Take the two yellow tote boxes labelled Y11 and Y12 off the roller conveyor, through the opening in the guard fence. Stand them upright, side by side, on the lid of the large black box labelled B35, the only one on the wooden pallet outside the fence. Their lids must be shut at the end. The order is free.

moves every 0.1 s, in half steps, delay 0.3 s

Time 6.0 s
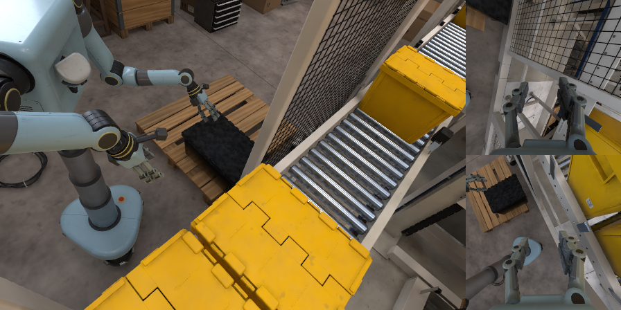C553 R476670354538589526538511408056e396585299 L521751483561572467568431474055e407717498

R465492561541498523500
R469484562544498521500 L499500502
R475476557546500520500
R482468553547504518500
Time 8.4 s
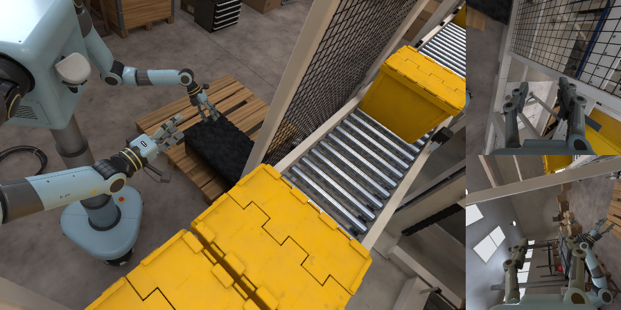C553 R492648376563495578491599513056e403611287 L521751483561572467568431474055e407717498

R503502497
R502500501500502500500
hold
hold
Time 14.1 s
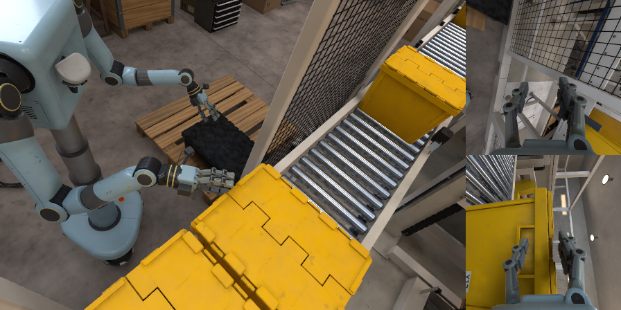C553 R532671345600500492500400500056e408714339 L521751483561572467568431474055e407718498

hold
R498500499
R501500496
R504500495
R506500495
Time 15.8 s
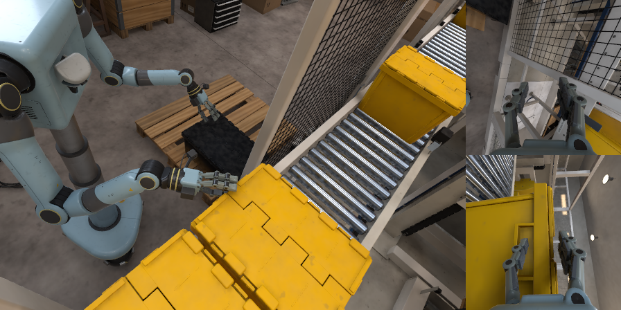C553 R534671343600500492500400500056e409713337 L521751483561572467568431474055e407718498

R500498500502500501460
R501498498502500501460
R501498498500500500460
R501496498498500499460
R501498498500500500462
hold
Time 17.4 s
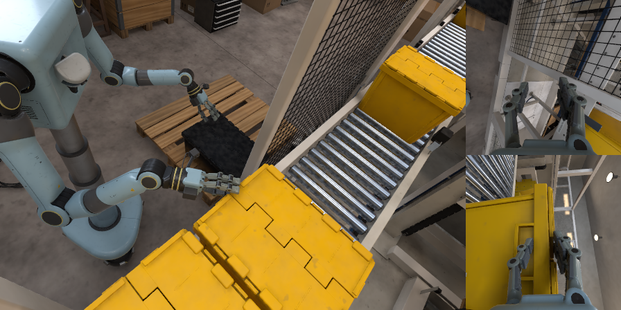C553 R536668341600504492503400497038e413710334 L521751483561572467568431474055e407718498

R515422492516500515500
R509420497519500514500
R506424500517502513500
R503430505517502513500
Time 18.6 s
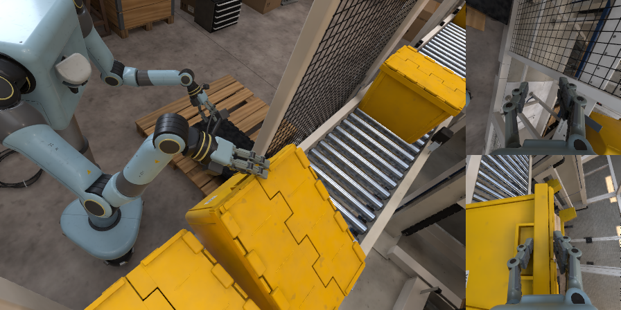C553 R543635339591541499539415465038e449679334 L521752483561572467568431474055e407718498

R506478495512500510500
R508486488508500507500
R505490489507500504500
R499492496
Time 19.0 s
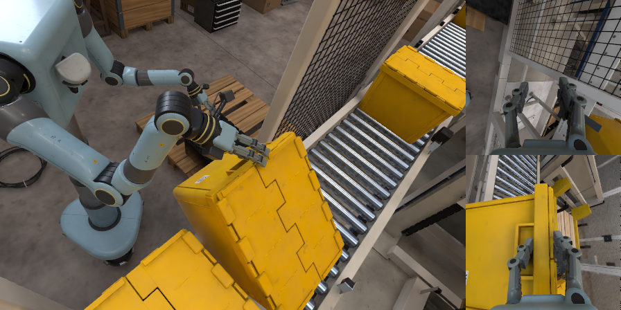C553 R541628342585552505548425455038e456670337 L521751483561572467568431474055e407718498

R496492501
hold
hold
R501492496504500501500
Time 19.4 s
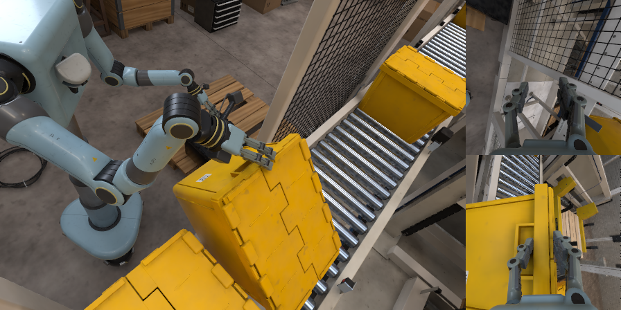C553 R543627340583555508552429452038e457666336 L521751483561572467568431474055e407718498

R510492488507500504500
R519492479508502507500
R528492471510502509500
R536494463514502510500
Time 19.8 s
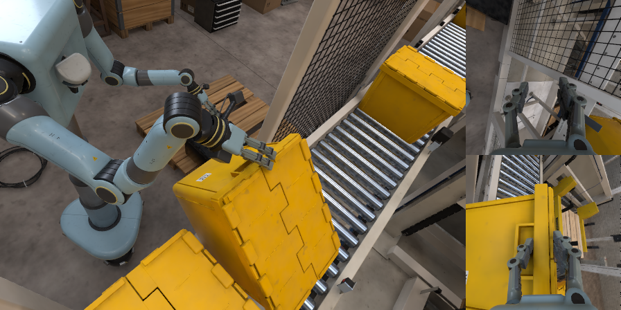C553 R544627340583556508552430452038e458665336 L521751483561572467568431474055e407718498

R543496454515502513500
R545498449515502513500
R541500446515502513500
R534502441516504511500
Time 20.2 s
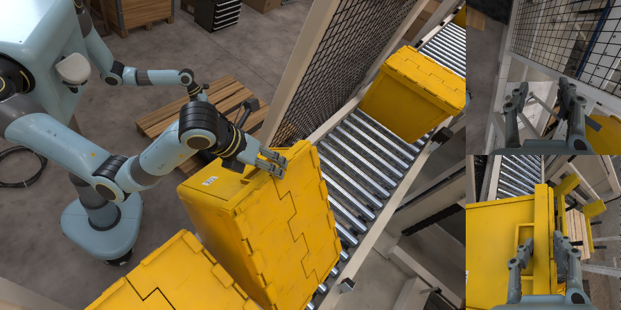C553 R550625333579560511556436448038e460657335 L521751483561572467568431474055e407718498

R526500441514504508500
R514498454513506506500
R502492473511506503500
R492478493510504503500
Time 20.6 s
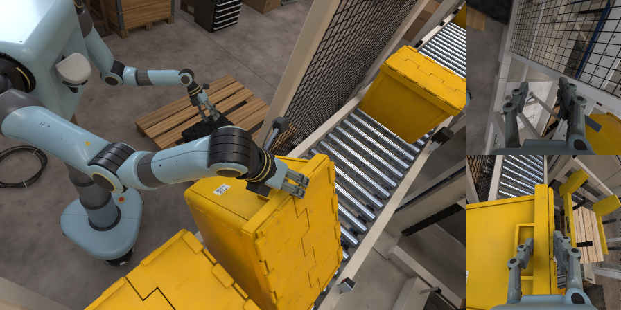C553 R561625322574565519562446443037e461641333 L521751483561572467568431474055e407718498

R486462506510502501500
R485446516509500498500
R482442518506500495500
R481450515
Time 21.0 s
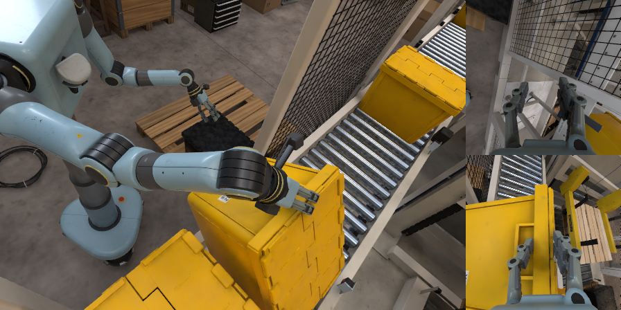C553 R563625315572566522562452439038e461631331 L521752482561572467568431474055e407718498

R484462510502500494500 L496498501
R490476505
hold
R493486502501500498500
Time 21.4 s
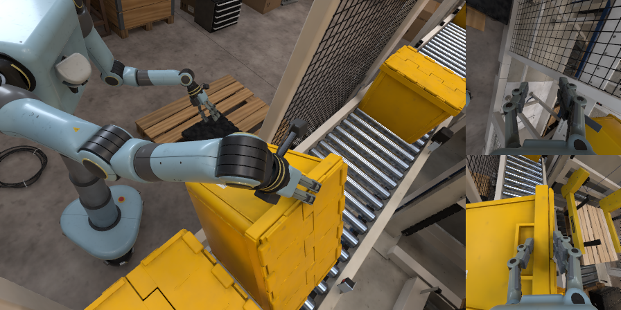C553 R561617319572565524562455436037e460626332 L521751483561572467568431474055e407718499

hold
hold
hold
R493488502501500496500
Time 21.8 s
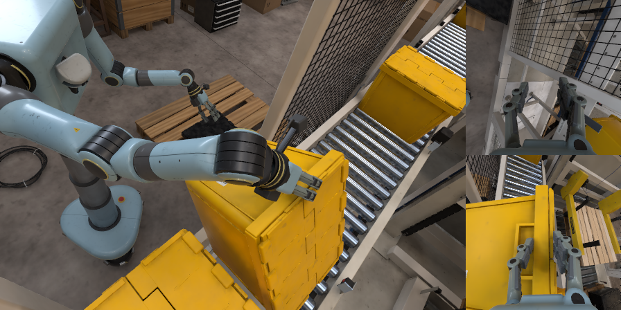C553 R561615319572564525562455436037e460626332 L521752483561573467568431474055e407718498

R493486502
R491482503501500496500
R483476507503500497500
R478468510505500497500
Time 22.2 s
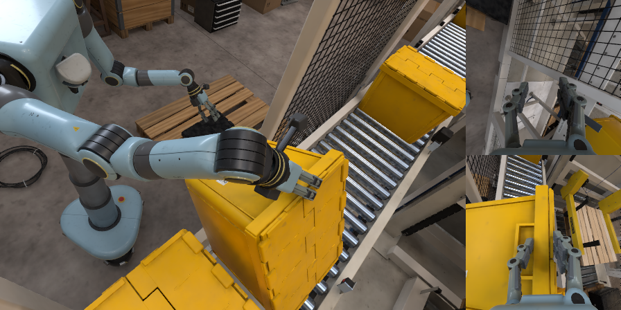C553 R561615319572564525562455436037e461626332 L521751483561572467568431474055e407718498

R476458512
R471448514503500497500
R463440520503500497500
R457434527
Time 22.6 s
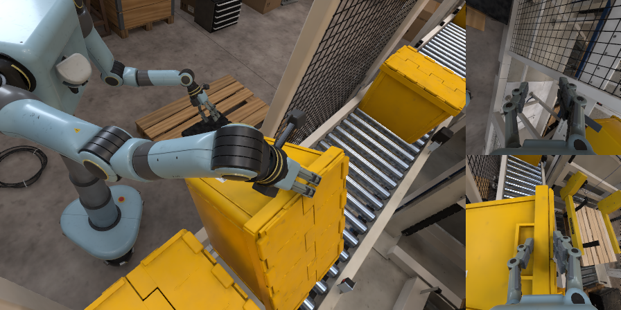C553 R559613320573563525561455435037e461627332 L521752483561572467568431474055e407718498

R453432532501498498500
R453436538501496498500
R454450543501494498500
R460468544501492498500
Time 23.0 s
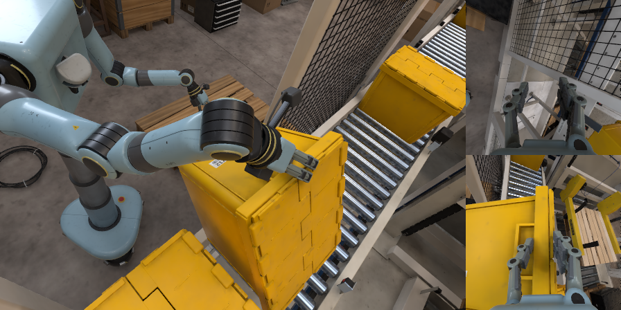C553 R553603323573563526561456434037e460624333 L521752483561572467568431474055e407718498

R464488544501490498500
R466508544502486499500
R466526538502482499500
R466540531502478499500
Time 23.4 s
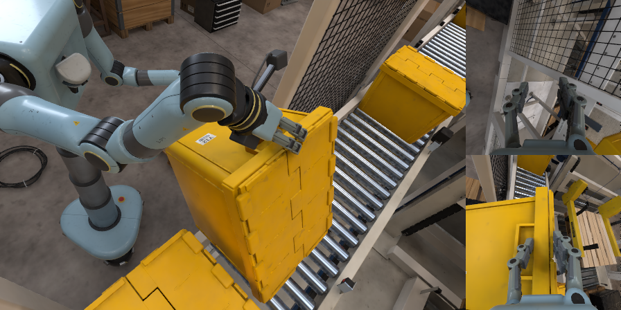C553 R545594332572563529564456437037e461623335 L521751483561572467568431474055e407718498

R462544522501478498500
R458546515501478496500
R452540515503480497500
R447534518503482497500
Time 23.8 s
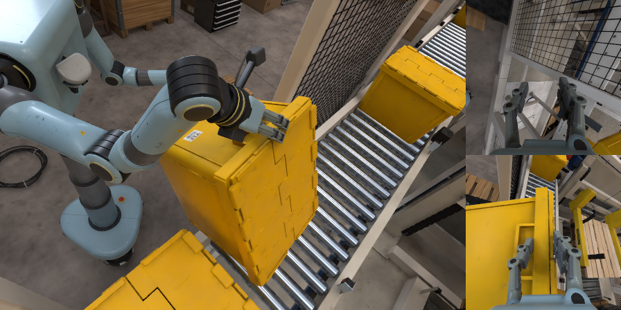C553 R539600340569562538571456445037e462634333 L521752483561572467568431474055e407718498

R441530524502484499500
R435532531501486498500
R430532538500486500500
R429532543500484500500
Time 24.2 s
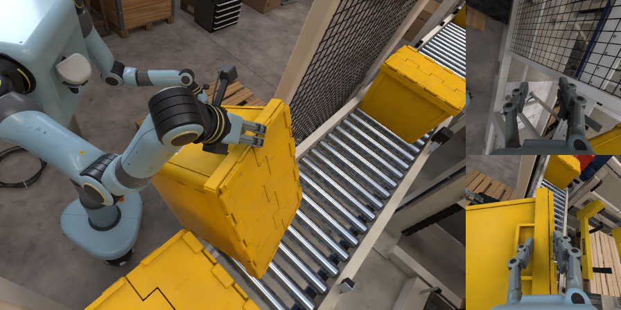C553 R531610343564560548577454455037e458647326 L521751483560572467568431474055e407718498

R424526544499482502500
R419518541499482502500
R412510536498482501500
R408508535498482501500
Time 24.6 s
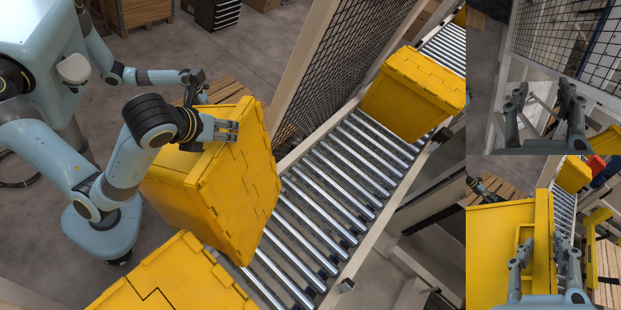C553 R517619351559560554581454463037e452658320 L521751483561572467568431474055e407718498

R412508536498480501500
R420510539500478500500
R430512538502480501500
R436512533502482501500
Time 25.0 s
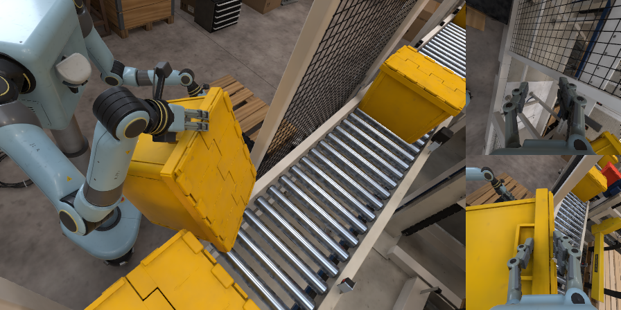C553 R500623360551562559585454474037e445663314 L521751483561572467568431474055e407718498

R441514528500482500500
R448516526500484500500
R457516525502486501500 L498498501
R467518521504490501500
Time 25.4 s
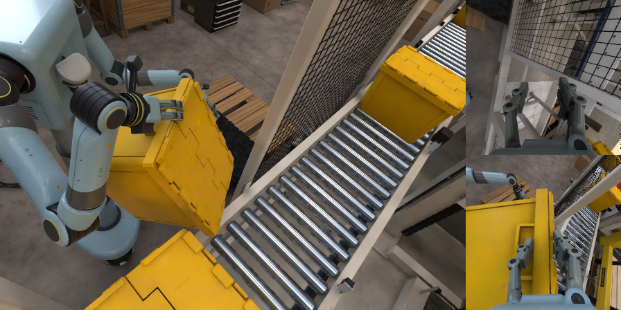C553 R485627368542562566588455487037e439665308 L521751483561572467568431474055e407718498

R476518518504492501500
R481516515502494501500
R488512511502496501500
R492508506502498501500
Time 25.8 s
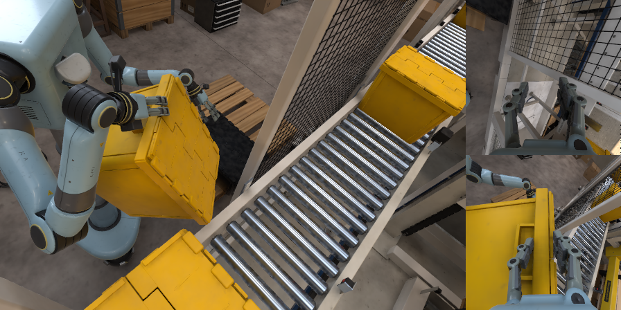C553 R476633374535562570589455496037e433667305 L521751483561572467568431474055e407718498

R495502503
hold
hold
hold
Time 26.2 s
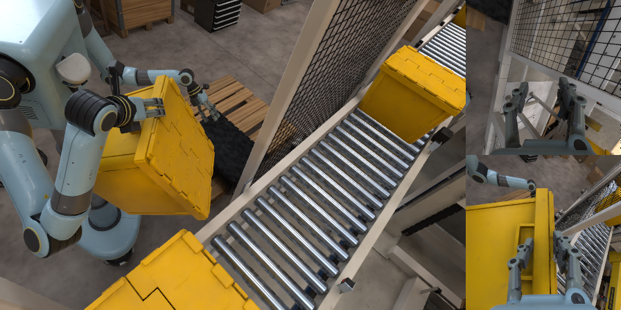C553 R474637377532562572589455499037e430670303 L521751483561572467568431474055e407718498

hold
hold
hold
R494490500
